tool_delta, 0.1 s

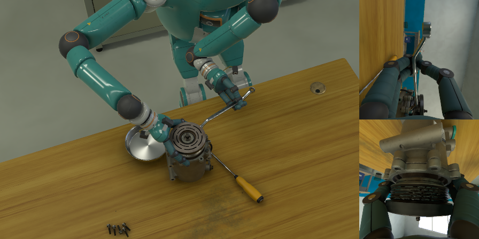R -46 1575 949, 68 72 -13, 10 9 99, 108, tips 0 -62 148, 12 63 148, -12 63 149. L 126 1554 1085, 59 5 -81, 4 -100 -3, 0, tips 0 0 141, 12 -2 144, -12 -1 144. Camera 1729, -4 83 55, 100 4 0

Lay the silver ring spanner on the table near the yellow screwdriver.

R504499502501501503485t500529501i500479503m500470503 L499498487500512500500t500480486i500517490m500518490
